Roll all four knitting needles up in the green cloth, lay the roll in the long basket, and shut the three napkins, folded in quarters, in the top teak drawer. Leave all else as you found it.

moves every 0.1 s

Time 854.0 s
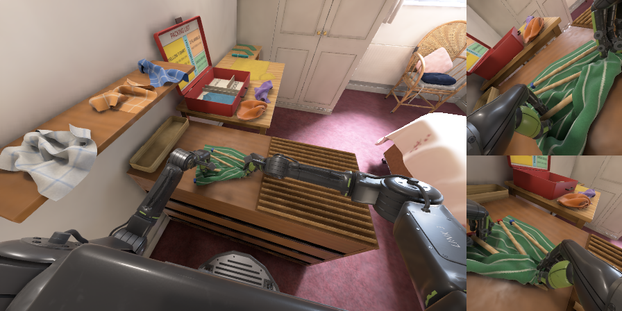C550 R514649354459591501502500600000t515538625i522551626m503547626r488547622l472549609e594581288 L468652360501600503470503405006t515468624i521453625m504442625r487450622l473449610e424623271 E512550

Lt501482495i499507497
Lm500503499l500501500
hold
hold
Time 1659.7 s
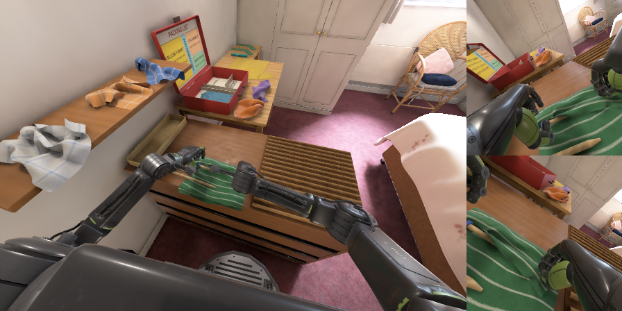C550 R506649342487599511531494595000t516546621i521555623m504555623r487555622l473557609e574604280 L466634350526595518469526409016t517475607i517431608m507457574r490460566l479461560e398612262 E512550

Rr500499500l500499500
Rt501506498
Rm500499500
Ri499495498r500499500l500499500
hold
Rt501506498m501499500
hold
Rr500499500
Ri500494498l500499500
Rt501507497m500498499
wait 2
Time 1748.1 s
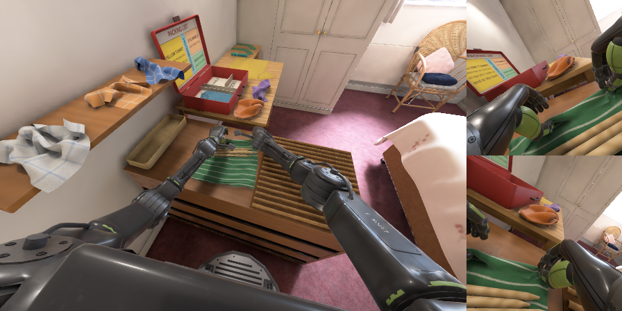C550 R525649399488595530530474592000t515545622i522556625m504554624r487552622l472553610e555586295 L489647404524583550492553415025t515473624i521433625m504433625r488432622l472430609e438614293 E512550

hold
hold
L501498500
L501498501
L501498502
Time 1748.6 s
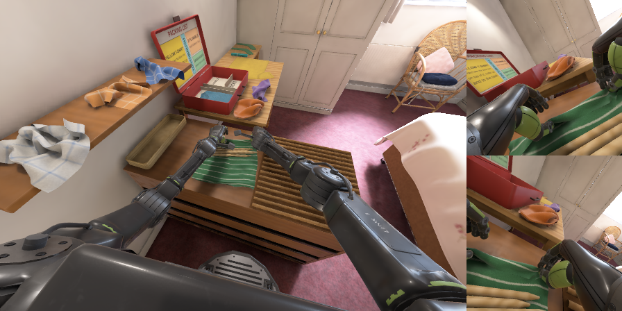C550 R525649399488595530530474592000t515545622i522556625m504554624r487552622l472553610e555586295 L490647405524583550492553416025t515473624i521433625m504433625r488432622l472430609e438614294 E512550

L501498502
L500499502
L500499503
L501498503
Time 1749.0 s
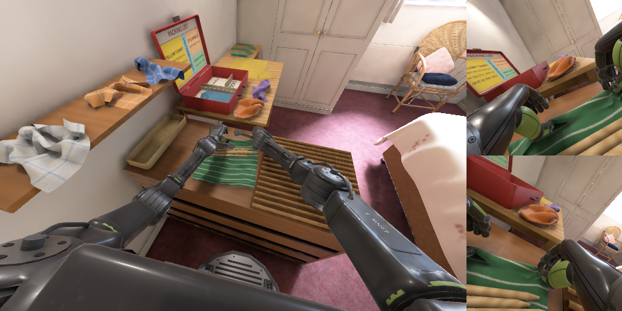C550 R525649399488595530530474592000t515545622i522556625m504554624r487552622l472553610e555586295 L489647406524583550492553416025t515473624i521433625m504433625r488432622l472430609e439613295 E512550

L501498502
L500498502
L500499503
L500499503
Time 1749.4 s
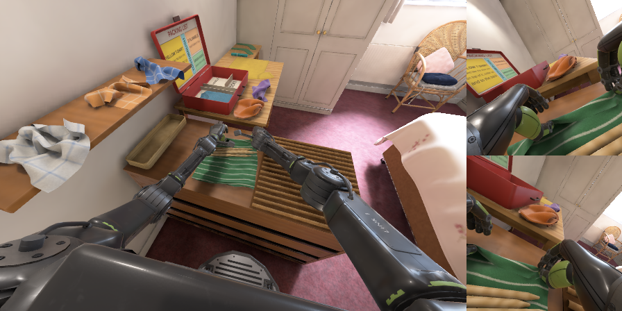C550 R525649399488595530530474592000t515545622i522556625m504554624r487552622l472553610e555586295 L489647408524583550492553416025t515473624i521433625m504433625r488432622l472430609e440612296 E512550

L501499502
L501499502
L500499502
L500499502
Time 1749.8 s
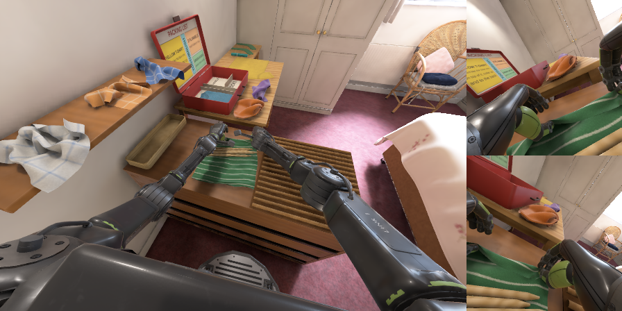C550 R525649398488595530530474592000t515545622i522556625m504554624r487552622l472553610e555586295 L489647409524583550492553415025t515473624i521433625m504433625r488432622l472430609e440611297 E512550

L500499501
hold
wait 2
L500501499
L501503499
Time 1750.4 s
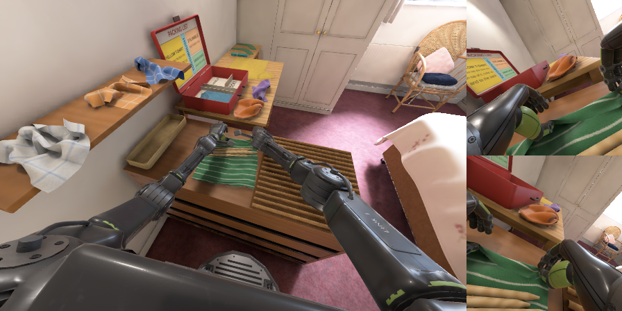C550 R525649398488595530530474592000t515545622i522556625m504554624r487552622l472553610e555586295 L489648410524583550492553416025t515473624i521433625m504433625r488432622l472430609e441611298 E512550

L501503500
L501501500
L501500500
L501499501
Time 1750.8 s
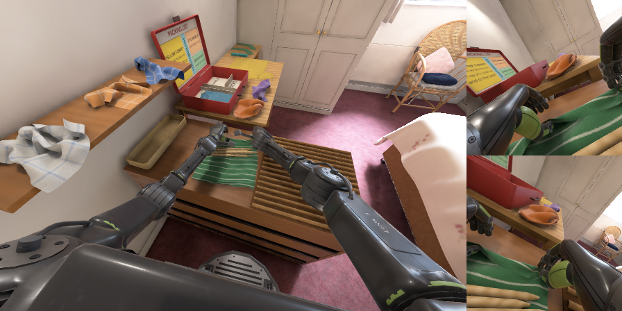C550 R525649398488595530530474592000t515545622i522556625m504554624r487552622l472553610e555586295 L489649410524583550492553416025t515473624i521433625m504433625r488432622l472430609e442611298 E512550

L501498502
L501498503
L501498503
L501498502
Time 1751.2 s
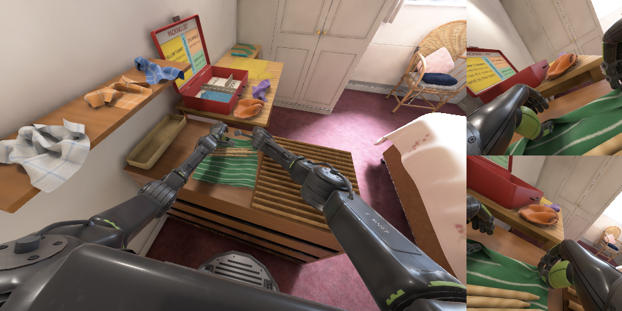C550 R525649398488595530530474592000t515545622i522556625m504554624r487552622l472553610e555586295 L489649412524583550492553416025t515474624i521433625m504433625r488432622l472430609e443610300 E512550

hold
hold
hold
hold
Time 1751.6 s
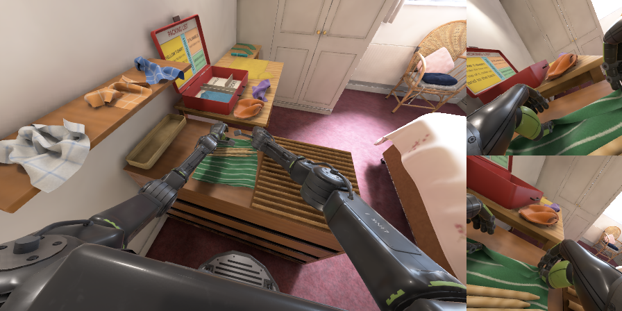C550 R525649398488595530530474592000t515545622i522556625m504554624r487552622l472553610e555586295 L490649412524583550492553416025t515474624i521433625m504433625r488432622l472430609e443610300 E512550

hold
hold
hold
hold
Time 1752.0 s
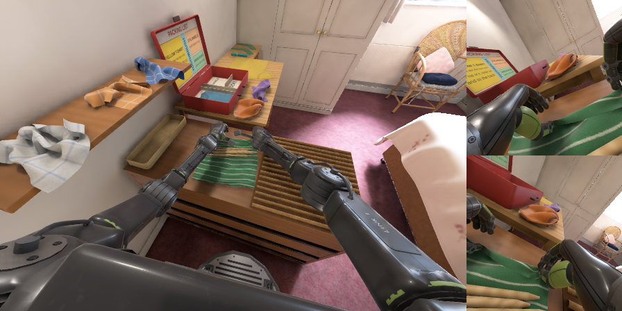C550 R525649398488595530530474592000t515545622i522556625m504554624r487552622l472553610e555586295 L490649412524583550492553416025t515474624i521433625m504433625r488432622l472430609e443610300 E512550

hold
hold
L499498498t500502500i500498500m500499500r500499500l500499500
L498498498t500503500i500497500m500497500r500498500l500497500
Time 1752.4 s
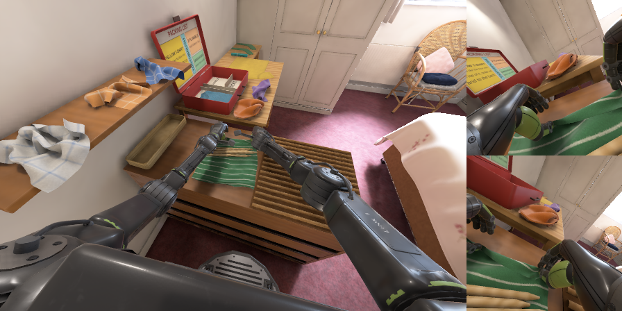C550 R525649398488595530530474592000t515545622i522556625m504554624r487552622l472553610e555586295 L489649412524583550492553416026t515474624i521433625m504432625r488432622l472430609e443610300 E512550

L498498497
L498498497t500503500i500497500m500497500r500497500l500497500
L497498497
L496497498
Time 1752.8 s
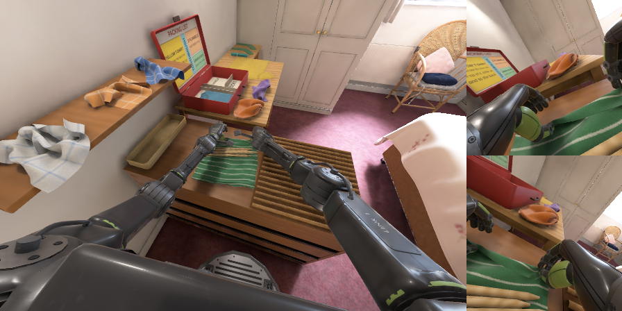C550 R525649398488595530530474592000t515545622i522556625m504554624r487552622l472553610e555586295 L488649411524583550492553415033t515477624i521429625m504429625r488428622l472426609e441610299 E512550

L495497498
L494498498t500501500i500499500m500499500r500499500l500499500
L494498499
L493498499t500501500m500499500l500499500
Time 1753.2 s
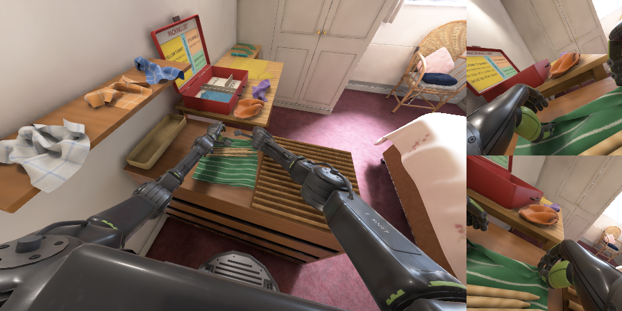C550 R525649398488595530530474592000t515545622i522556625m504554624r487552622l472553610e555586295 L486649411524583550492553415035t515478624i521428625m504428625r488427622l472426609e439610299 E512550

L493498500
L493499500t500501500i500499500m500499500r500499500l500499500
L494498500
L495498499
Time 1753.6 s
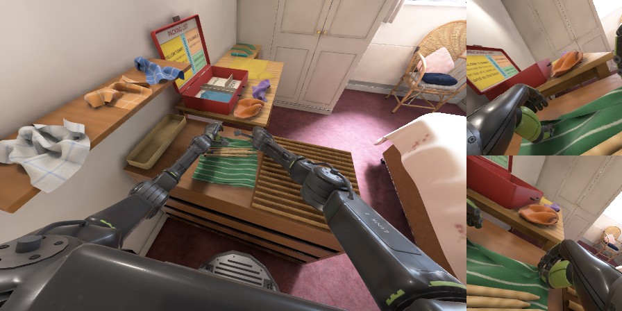C550 R525649398488595530530474592000t515545622i522556625m504554624r487552622l472553610e555586295 L482649411524583550492553415037t515479624i521427625m504427625r488426622l472425609e436610299 E512550

hold
hold
hold
L503498500496500501500i500501500m500501500r500501500
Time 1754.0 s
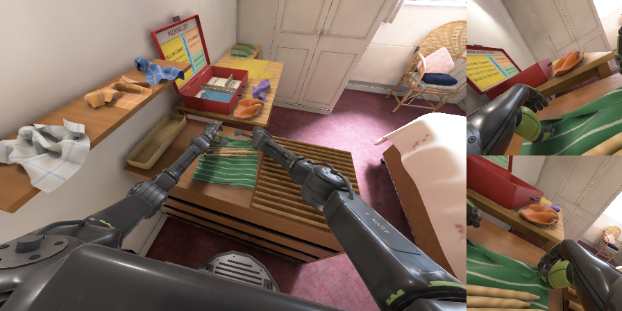C550 R525649398488595530530474592000t515545622i522556625m504554624r487552622l472553610e555586295 L482649411524584549492552415037t515479624i521427625m504427625r488426622l472425609e436610299 E512550

L504499501492500501500t500499500i500499500l500501500e496484515
L505499502489500501500t500495500i500502500m500502500
L505500502486500501500t501500500i500499500m500501500r500501500
L505500502486500501500t500495499i500503500m500502499l500501500
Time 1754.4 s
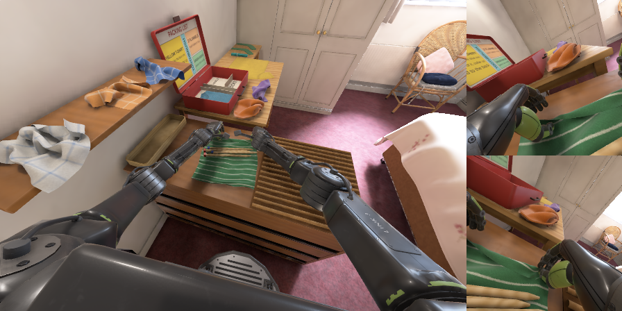C550 R526649398488595530530474592000t515545622i522556625m504554624r487552622l472553610e555586295 L484650412523591536491539408034t515477624i521428625m504428625r488427622l472425609e435602306 E512550

L504500501487500502500t500501500i500499500m500501500r500502500l500502500
L504500500489500502500t500496500i500502500m500501500
L503499500489500501500t500500501i500502500m500501500r500502500l500502500
L502500500489500501500t500496500i500503500
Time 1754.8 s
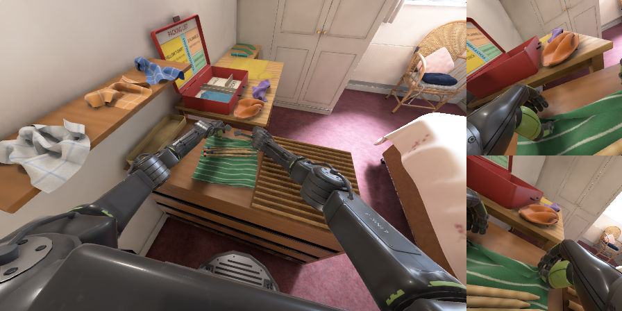C550 R525649398488595530530474592000t515545622i522556625m504554624r487552622l472553610e555586295 L484651412521596517491519402030t515475624i521430625m504430625r488430622l472428609e439595312 E512550

L501500500490500501500t499500500i500503500m500502500r500502500l500502500
L501500500491500501500t500496499r500505500l501505500
L501499500492500501500t500501500i500502500m500502500r500502500l501502500
L502499499494500501500t500496499m500501500r500504500l500504500
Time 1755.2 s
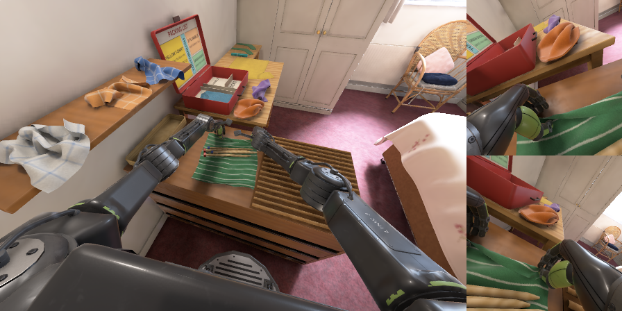C550 R525649398488595530530474592000t515545622i522556625m504554624r487552622l472553610e555586295 L485652412519598504491506401025t515473624i521433625m504432625r488433622l473431609e446588316 E512550

Lt500500501i500502500m500502500r500501500l500501500
L500499497499500500500t500496500m500501500r500503500l500503500
Lt500499500i500503500m500503500r500501500l500501500
L500498497t500495499m500502500r500504500l500504500
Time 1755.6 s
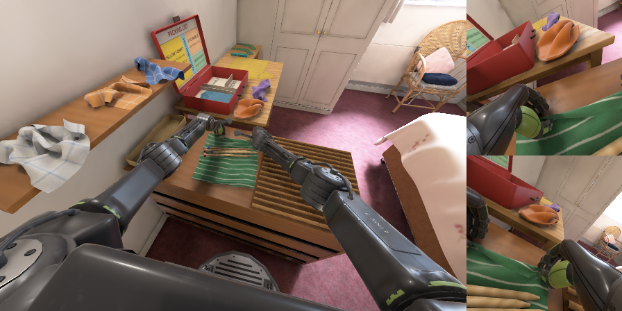C550 R525649398488595530530474592000t515545622i522556625m504554624r487552622l472553610e555586295 L485652412519598502491504401020t515470624i521435625m504434625r488436622l472434609e448587317 E512550

L501498496t501489497i500506499m500503499
L501498496501500500500t502482494i499509497m500505498r500503500l500503500
L500498496t502485495i499508498r500502500l500502500
L500498496501500500500t501491497i500505498m500504499r500502500l500502500
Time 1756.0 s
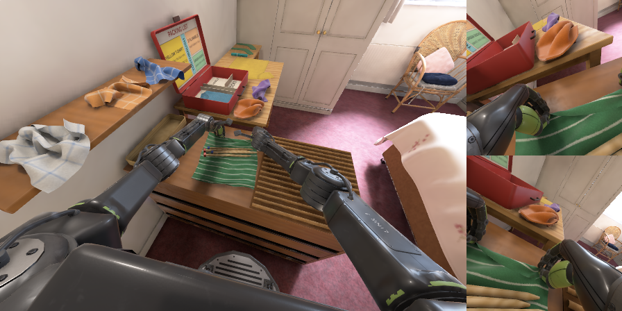C550 R525649398488595530530474592000t515545622i522556625m504554624r487552622l472553610e555586295 L485652411519598503491505401000t517454619i520443623m504439623r488440622l472438609e446588316 E512550

L500498496501500500500i500504499r500502500l500502500
L500498495501500500500t500496499m500502500r500502500l500502500
L500498495501500500500i500505499m500502500r500502499l500502500
L500499496501500500500t500495498m500502500r500502499
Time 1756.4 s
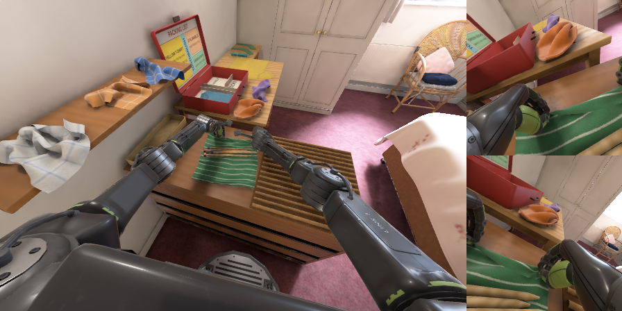C550 R525649398488595530530474592000t515545622i522556625m504554624r487552622l472553610e555586295 L485652410520598504491506401000t516453620i521443624m504442623r488442621l472441609e443590315 E512550

L500498497501500500500t501494498i500506498m500502500r500502500l500502500
L501498497r500502500
Li500506498m500502500
Lt501494498i499507498r500502500l501501500
hold
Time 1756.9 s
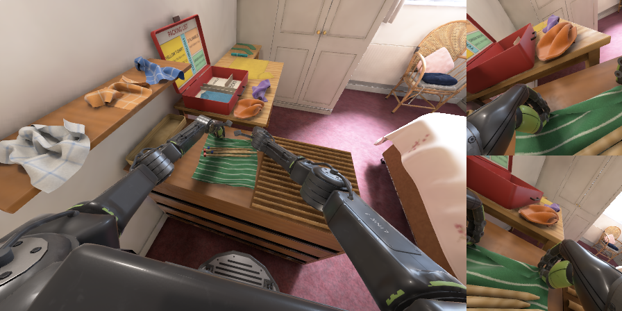C550 R525649398488595530530474592000t515545622i522556625m504554624r487552622l472553610e555586295 L485652410520598505491507401000t516452620i521443624m504445623r488445622l472443609e442591314 E512550

L500498497t501493498m500501500l500502500
Lt501493497i500508498r500501500
Lt501492497m500502500r500501500
Li500509497r500502500l500501500
Ll500502500
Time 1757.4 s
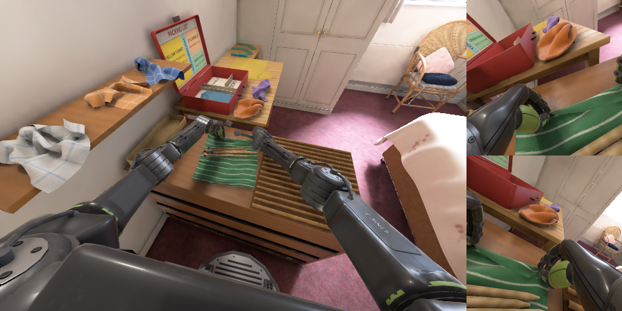C550 R525649398488595530530474592000t515545622i522556625m504554624r487552622l472553610e555586295 L485652409520598505491507401000t516452621i521444625m504446624r488447622l472445609e442591314 E512550

Lt501491496i499510496m500502499
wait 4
L501498498
hold
hold
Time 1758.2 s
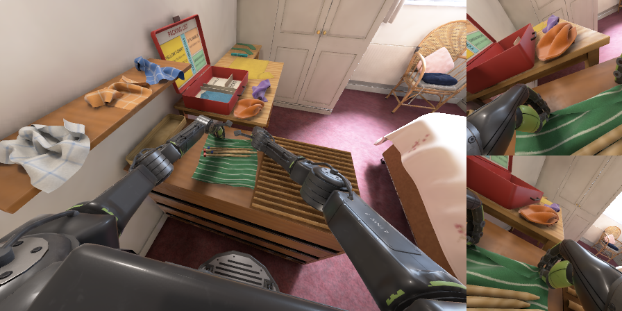C550 R525649398488595530530474592000t515545622i522556625m504554624r487552622l472553610e555586295 L485652409520598505491507401000t516452621i520444625m504447623r488448622l472446609e441592314 E512550

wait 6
L500497498501500500500
L500495497502500500500
L500493497503500500500
L500492498504500500500
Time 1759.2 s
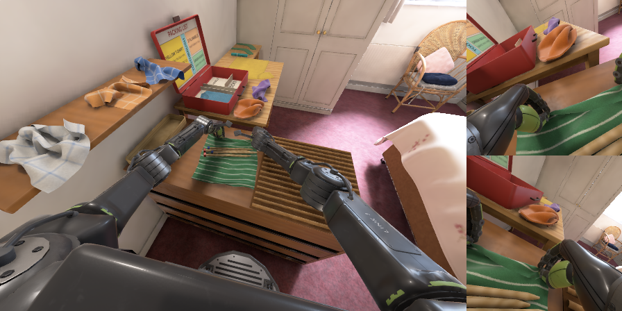C550 R525649398488595530530474592000t515545622i522556625m504554624r487552622l472553610e555586295 L484651409520598507491509401000t516452621i520444625m504447623r488448622l472446609e439593313 E512550

L500493498504500500500
L500493498503500500500i500509497
L500493499503500499500
L500493499503500499500t499506504i500503501m500501502r500505500l500505500
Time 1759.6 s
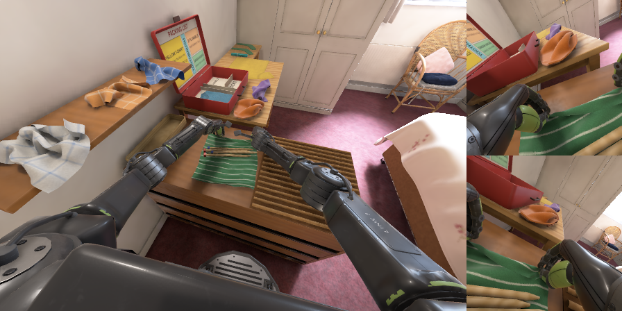C550 R525649398488595530530474592000t515545622i522556625m504554624r487552622l472553610e555586295 L484648409520597512491514401000t516452621i521444625m504447623r488448622l472446609e436594312 E512550

L500494498503500500500r500501500l500501500
L500495498t500503503i500506500m500503502
L500497498501500500500t501496498i500506498m500501499r500499500l501498500
Lt502486495i499510496m500504498
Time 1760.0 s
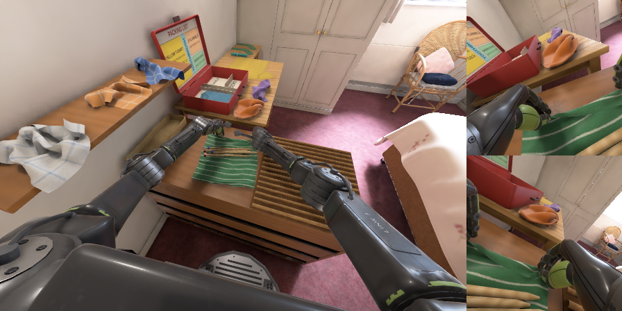C550 R526649398488595530530474592000t515545622i522556625m504554624r487552622l472553610e555586295 L484647409520597515491517402000t515457625i521447626m504449625r488449622l472447609e435595311 E512550

hold
Lt501494498i500505498m500502500
Lt501497499i500504499m501501500
L501498498499500501500t501500499i500502499m500499500r500498500l500499500
L502498498498500502500t500503500i500499500m500497500r500496500l500496500
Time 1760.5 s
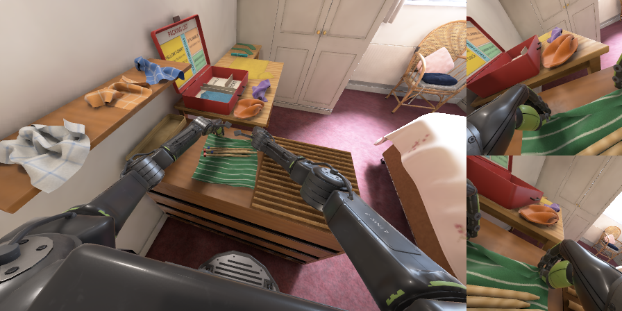C550 R525649398488595530530474592000t515545622i522556625m504554624r487552622l472553610e555586295 L484647409520597515491517402000t515457624i521447626m504449625r488449622l473447609e435595311 E512550

L503499498497500503500t500511500i500489501m500492500r500490500l499491500
L502499497496500504500t500506501i500496500m500495501r500495500l500495500
L502499497496501504500t501511500i500491499m500490500r500491500l500491500
L502499498497501504500t501504500i500498499m500495500r500496500l500496500
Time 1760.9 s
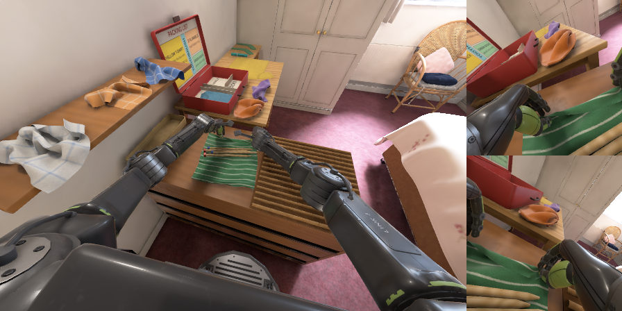C550 R525649398488595530530474592000t515545622i522556625m504554624r487552622l472553610e555586295 L485647408515598509489511401010t515466624i521440626m504441626r488440622l472438609e437593313 E512550

L503499498497500503500t500509500i500492500m500491500r500491500l501492500
L502499498497500503500l500493500
L501500499
L500502499
